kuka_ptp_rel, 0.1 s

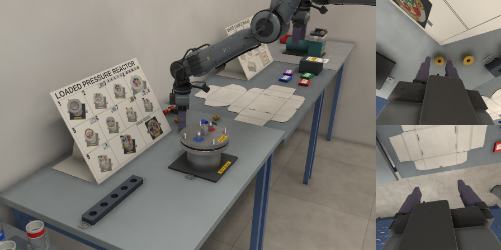R joints -40 12 -7 138 31 -98 -18, 200 -270 1099, 0 0 -100, 0 -100 0, 94. L joints 18 1 -4 45 -4 -63 36, 482 228 857, 0 0 -100, 48 -88 0, 40. Torso joints 726. Base. Camera -179 1452 1510, 42 -80 -43, -89 -47 1

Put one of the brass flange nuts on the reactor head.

L: PTP_REL {A1 0.90, A2 -0.14, A3 -0.14, A4 -2.39, A5 0.21, A6 1.48, A7 -0.08}
